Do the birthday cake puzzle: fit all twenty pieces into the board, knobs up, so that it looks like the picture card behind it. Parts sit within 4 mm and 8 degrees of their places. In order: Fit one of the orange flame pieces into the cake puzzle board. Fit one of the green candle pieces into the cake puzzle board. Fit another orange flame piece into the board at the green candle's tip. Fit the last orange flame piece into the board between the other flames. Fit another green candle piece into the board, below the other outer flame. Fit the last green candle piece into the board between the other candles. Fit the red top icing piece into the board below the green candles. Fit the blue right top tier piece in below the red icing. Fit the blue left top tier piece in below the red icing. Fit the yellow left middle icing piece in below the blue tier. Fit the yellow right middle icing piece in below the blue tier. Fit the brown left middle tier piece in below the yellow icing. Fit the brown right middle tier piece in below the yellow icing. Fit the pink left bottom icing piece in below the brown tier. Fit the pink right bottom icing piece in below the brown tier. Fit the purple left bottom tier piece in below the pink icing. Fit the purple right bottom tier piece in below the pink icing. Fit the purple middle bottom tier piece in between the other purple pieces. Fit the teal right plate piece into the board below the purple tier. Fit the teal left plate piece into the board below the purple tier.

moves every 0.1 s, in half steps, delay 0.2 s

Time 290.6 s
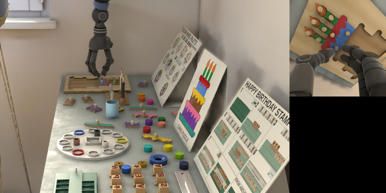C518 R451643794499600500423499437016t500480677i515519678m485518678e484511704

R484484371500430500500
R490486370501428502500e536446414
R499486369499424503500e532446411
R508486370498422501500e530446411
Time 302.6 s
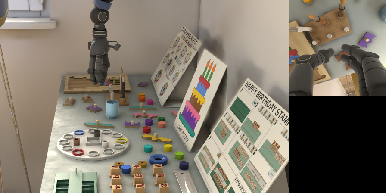C518 R460634726500600501467501406016t500480676i515519678m485518678e500505636

R539486385498494501500
R544486385497494499500e479470370
R545488386497494499500e473470372
R547494387498494501500e464476370
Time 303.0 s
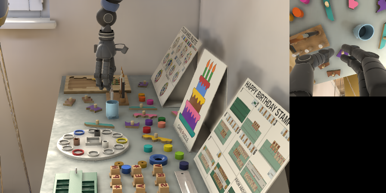C518 R468632701500600501471501404016t500480676i515519678m485518678e497499608

R550500388498494501500e458484372
R553506388e454488377
R554512390e451492386
R555518391e449496394
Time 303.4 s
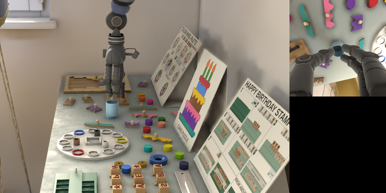C518 R479632678500600500475500403016t500480676i515519678m485518678e489495583

R557520395e449500404
R560524395e449504416
R563524396e451502422
R564522398e454502434
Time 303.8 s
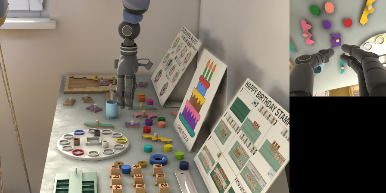C518 R492637655500600500475500403016t500480676i515519678m485518678e478495563

R557520409e462502446
R546514431
R527508458
hold
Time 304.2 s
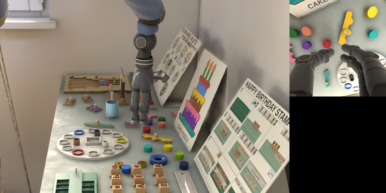C518 R503641637500600500475500403016t500480676i515519678m485518678e472495554

hold
R498496504
hold
hold
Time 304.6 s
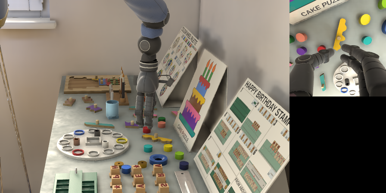C518 R506642634500600500475500403016t500480676i515519678m485518678e470495551

hold
R495498503
hold
R497496502
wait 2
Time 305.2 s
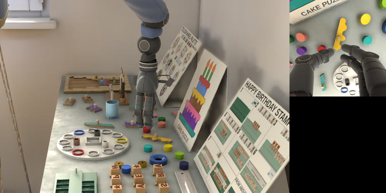C518 R506642634500600500475500403016t500480676i515519678m485518678e470495552

R518508495e495530496
R537520490e496540498
R532528491
R517528496
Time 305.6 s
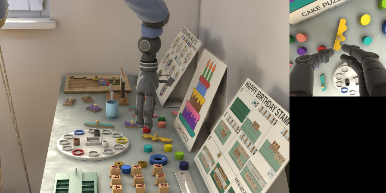C518 R508643633500600500475500403016t500480676i515519678m485518678e469499551

R500526500
R498518501
R497508502
hold
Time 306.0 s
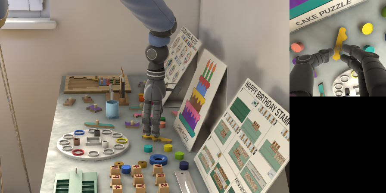C518 R512650632500600500475500403016t500480676i515519678m485518678e470503553

hold
hold
Rt500505500i500495500m500495500
hold
Ri500495500m500495500
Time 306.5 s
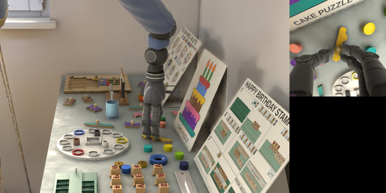C518 R512651632500600500475500403016t500480676i515519678m485518678e470503553

Rt500505500i500495500m500495500
Ri500495500m500495500
R498498501t500499500i500499500m500495500
Rt500501500i500497499m500499500
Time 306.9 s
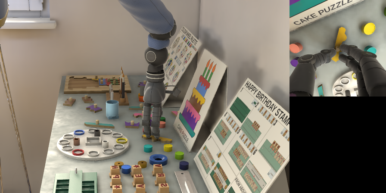C518 R512651632500600500475500403004t500486677i515513679m485512678e470503553

Rt500505498i500495498m500499499
R498492501t500506498m500499499
R498480501t500506498i500495498m500498499
R496462505
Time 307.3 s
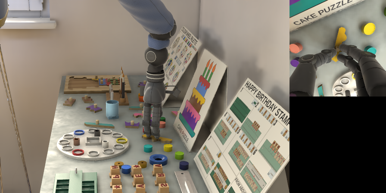C518 R512650632500600500475500403001t500487677i515513679m485508677e470503553

R491444511i500494498
R474440534t500504499
R450446569e518480519
R431460596e534490544
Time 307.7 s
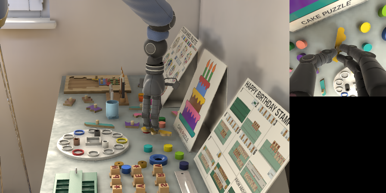C518 R510641635500600500474500403000t500488676i515514679m485507677e469499551

R426466609e542498556
R428470608e544502562
R429472607e545504568
R433470609501502502500e546502577
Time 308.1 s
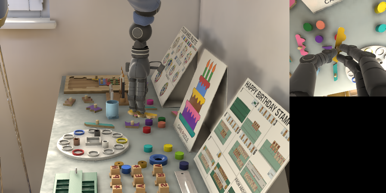C518 R495634655501600500475500403000t500488677i515514679m485507677e478497562

R432472615501506502500e550502589
R435476615500514500500e550506597
R439482617500524500500e547512608
R443486617500532500500e543514613
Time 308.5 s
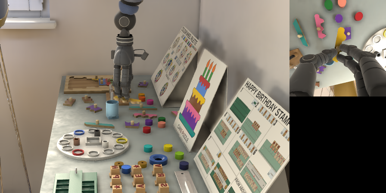C518 R482629678501600500470500405000t500488677i515514679m485507677e488498582

R444486619500534500500
R445486620501534502500
R448488621501534502500
R449498622500534500500e521524630
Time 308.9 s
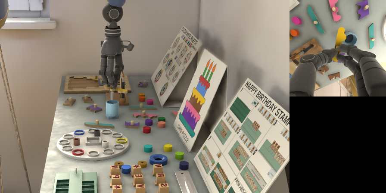C518 R470626703500600500448500414000t500488677i515513679m485507677e497501607

R455508624500534500500e513528635
R457516627500534500500e506532633
R460520625502534499500e498540624
R464522622502534499500e491540621
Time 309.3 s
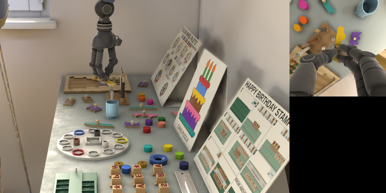C518 R461628729499600500429499430000t500488677i515513679m485507677e500506636

R465524624502534499500i500493498m500499500
R467524625502532499500e479530624
R471524622501532497500e476498631
R474524620501532497500e472496624
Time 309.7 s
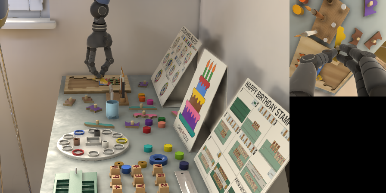C518 R454633754499600500414499449000t500488677i515513679m485507677e497513663

R479524624502532499500e466518611
R480526611502530499500e464522598
R487524585502522499500e468498586
R493518555502514499500e478490558
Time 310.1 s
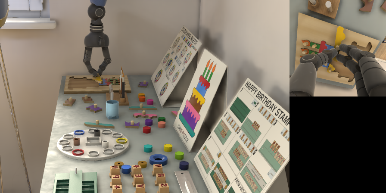C518 R449639779499600499405499470000t500488677i515513679m485506677e490515688

R497508524e491496523
hold
hold
R499496498502500499500
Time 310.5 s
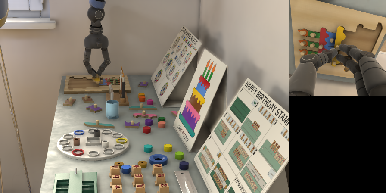C518 R448642787500600499403499476000t500488677i515513679m485506677e487513696

hold
hold
hold
hold
R499500498
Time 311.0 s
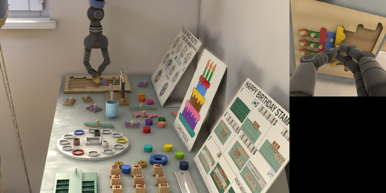C518 R448641786500600500403500476000t500488677i515513679m485506677e487513696

R501500497
hold
hold
hold
R493506504493502500500
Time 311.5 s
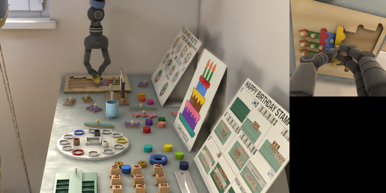C518 R448642786500600500403500476000t500488677i515513679m485506677e488513695

R491514508486504500500
R491520508488504501500
R495518503
R499516498
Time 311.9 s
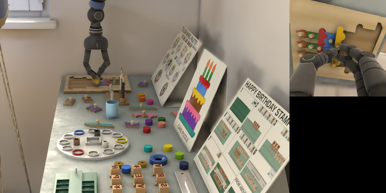C518 R447644787499600494402498478000t500488677i515513679m485506677e485514700

R499514498
R499510498
R499508498
hold
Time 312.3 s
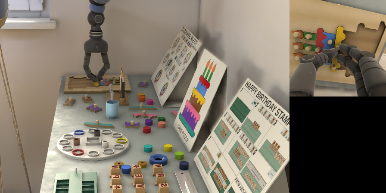C518 R447648787499600493402498479000t500488677i515513679m485506677e484517702

hold
hold
Rt500502499i500497499
Rt500501500i500499500
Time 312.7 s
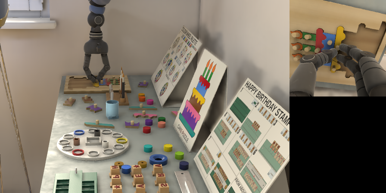C518 R448648787499600493402498479000t500488677i515513679m485506677e484518701

Rt500498500i500502500m500502500
Rt500497500i500503500m500503500
Rt500496500i500504500m500505500
Rt500493500i500506500m500509501
Rt500495500i500504499m500508501
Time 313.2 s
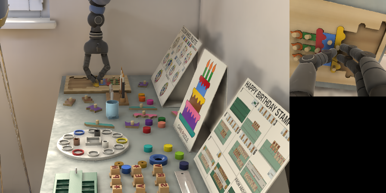C518 R448648787499600493402498479004t500485677i515515679m485508677e484518701

Ri500502499m500506501
Ri500500499m500503500
Rm500502500
hold
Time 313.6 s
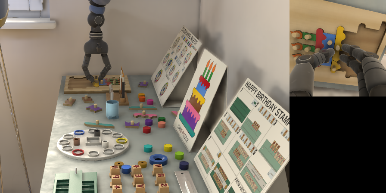C518 R448648787499600493402498479016t500480677i515519678m485517678e484518701

hold
R498492501
R498482501
R496470491500494500500
R492460474500484500500
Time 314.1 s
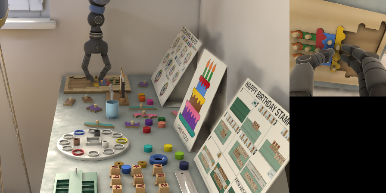C518 R448647787499600493402498479016t500480677i515519678m485518678e484517701

R486460447502470499500
R482468418504454499500
R478482397504442499500e537460422
R479488392506438501500e534464420
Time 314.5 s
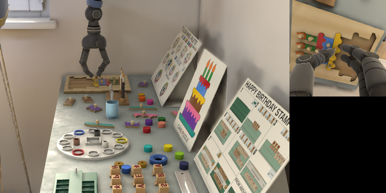C518 R445640777502600495409499459016t500480677i515519678m485518678e489510694

R477494393504438502500
R476498396502440503500
R476506396501440504500
R478508397498438504500
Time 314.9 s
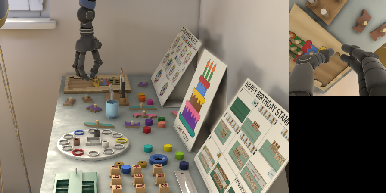C518 R441639754503600500435502424016t500480677i515519678m485518678e495503678

R480514408498446504500e514494438
R482516430498460504500e511496452
R488514460499476503500
R495506484
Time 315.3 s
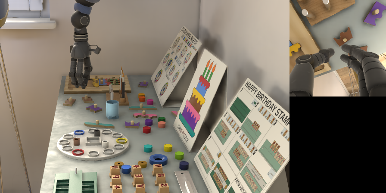C518 R437642735501600500468501405016t500480677i515519678m485518678e498502665

hold
hold
hold
hold
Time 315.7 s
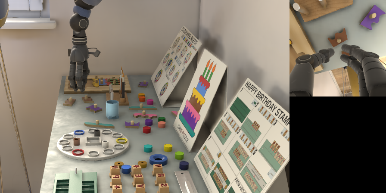C518 R437643733500600500473500404016t500480677i515519678m485518678e498502664

hold
R497500502
hold
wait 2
R511506495
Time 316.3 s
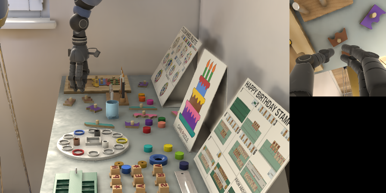C518 R437643733500600500472500404016t500480677i515519678m485518678e498502664

R523516492
R519526492
R509528496
R502526499
R498520501
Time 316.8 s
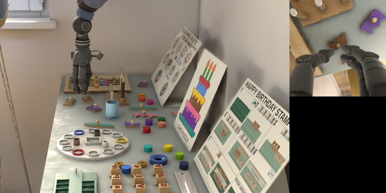C518 R440646732500600500473500404016t500480677i515519678m485518678e499504661

R497512502
hold
hold
Rt500505500i500496500m500496500
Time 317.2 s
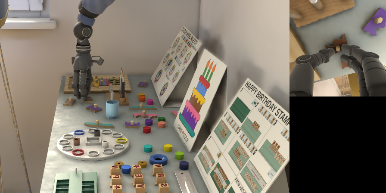C518 R440651732500600500472500404016t500480677i515519678m485518678e498508661

Ri500495500m500495500
Rt500506500i500495500m500495500
R498498501t500506500i500495500m500495500
Rt500501500i500499500m500495500
Rm500495500
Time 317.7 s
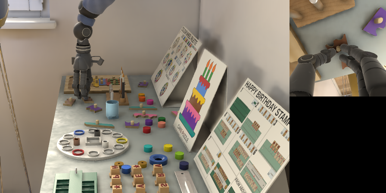C518 R440651732500600500472500404007t500485677i515515679m485514678e498508661

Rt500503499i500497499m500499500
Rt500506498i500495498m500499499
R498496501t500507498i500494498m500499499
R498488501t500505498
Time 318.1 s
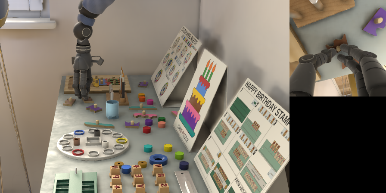C518 R441651732500600500472500404004t500485677i515515679m485509678e498508661

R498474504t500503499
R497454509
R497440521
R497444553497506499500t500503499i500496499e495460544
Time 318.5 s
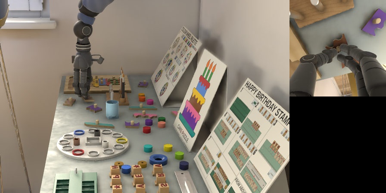C518 R441649732500600500472500404001t500488677i515514679m485509677e499506660

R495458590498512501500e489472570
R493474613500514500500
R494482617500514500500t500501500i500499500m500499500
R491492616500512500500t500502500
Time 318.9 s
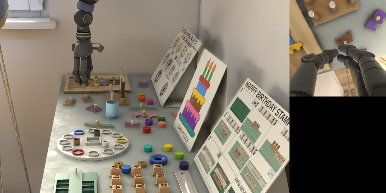C518 R440637745500600500467500406000t500491676i515510677m485509677e496498673

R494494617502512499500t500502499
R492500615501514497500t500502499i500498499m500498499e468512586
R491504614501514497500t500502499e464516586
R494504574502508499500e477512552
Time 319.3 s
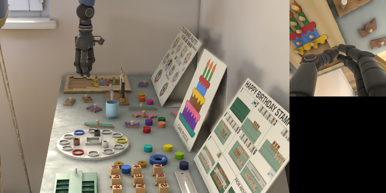C518 R439636769500600500459500409000t500493675i515509677m485508677e490501692

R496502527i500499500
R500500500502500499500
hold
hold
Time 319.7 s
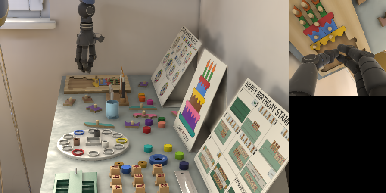C518 R438637782500600500454500411000t500493675i515508677m485507677e487502699

R496500476500488500500t500501500m500499500
R495502446500474500500t500497500i500503500m500503500
R495504410500458500500t500491501i500508501m500508501
R494504386500448500500t500488501i500510501m500510501
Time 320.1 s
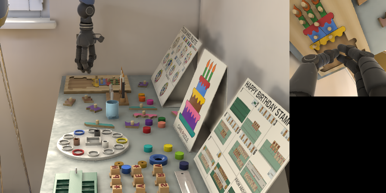C518 R438637779500600500459500409000t500493675i515508677m485508677e489501696

R493506373500442500500m500508501
R492506371500442500500e530476415
R493508373498442501500m500502500
R493512380498444501500t500499500
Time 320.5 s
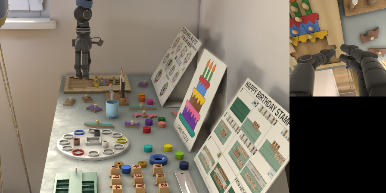C518 R437638759501600500490501401012t500482676i515517678m485516678e493498685

R492516405498454501500
R495518434498468501500e510498457
R497512466498484501500
hold
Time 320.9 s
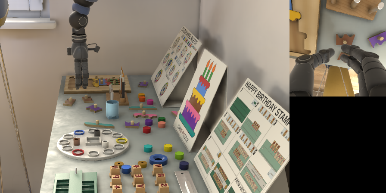C518 R436641734501600501529501404015t500480676i515518678m485518678e498495669

hold
hold
R513508506
R527518511
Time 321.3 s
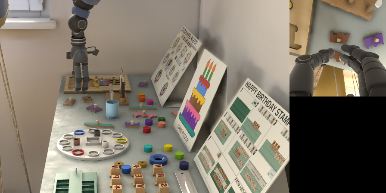C518 R436643730500600501535500406016t500480676i515518678m485518678e498495667

R523526509
R511528505
R502526503499500498500
R497520502
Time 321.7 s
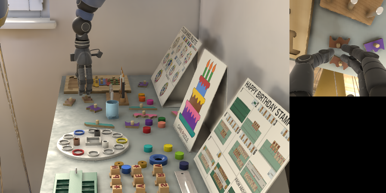C518 R440647731500600500535500406016t500480676i515518678m485518678e498498666

R497510502
hold
hold
hold
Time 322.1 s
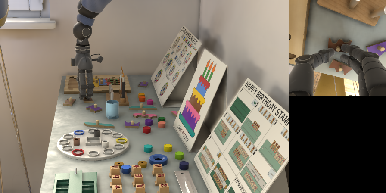C518 R440651731500600500535500406016t500480676i515518678m485518678e498501667

Rt500504500i500495500m500495500
hold
Rt500504500i500495500m500495500
Rt500504500i500495500m500495500
Rt500504500i500495500m500495500
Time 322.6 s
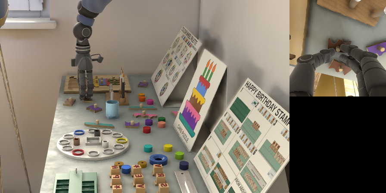C518 R440651731501600500535500406007t500484676i515514678m485514678e498501667

Rt500499500i500499500m500495500
Rt500501500i500498499m500499500
Rt500504498i500496498m500499499
R498494501t500506498m500499499
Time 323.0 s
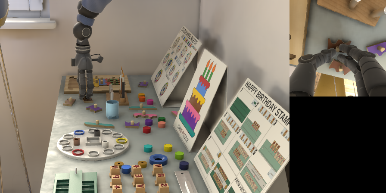C518 R440651731501600500535500406004t500484677i515513679m485509678e498501667

R498482501i500495498m500498499
R498464504
R498444511
R495440537500504500500e499454520
